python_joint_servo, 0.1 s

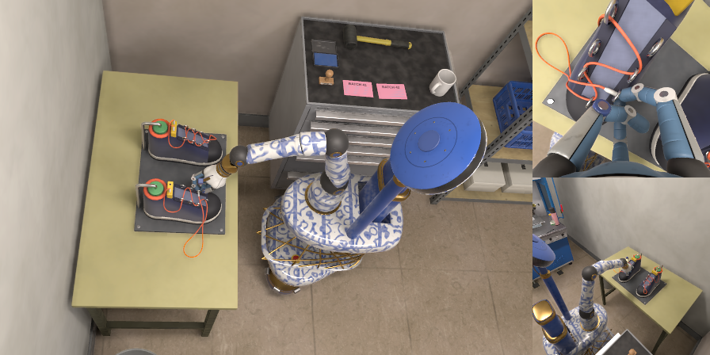R joints -18 10 -13 105 17 33 76, 588 98 119, 51 19 -84, 18 -98 -11, 13, tips 0 28 103, 7 1 134, -7 1 134. Torso joints 351. Base. Camera 627 930 1962, -14 -44 -89, -99 -2 17
arm.servo_j([-0.322, 0.181, -0.218, 1.839, 0.303, 0.580, 1.328])
arm.gripper.move(0.013)
arm.move_thumb(0.000, 0.028, 0.103)
arm.move_index(0.007, 0.001, 0.134)
arm.move_middle(-0.007, 0.001, 0.134)
torso.move(0.351)
base.move(0.000, 0.000, 0.000)

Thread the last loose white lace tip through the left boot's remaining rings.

arm.servo_j([-0.320, 0.181, -0.217, 1.839, 0.305, 0.581, 1.324])
arm.gripper.move(0.009)
arm.move_index(-0.005, -0.002, 0.126)
arm.move_middle(0.005, -0.002, 0.127)
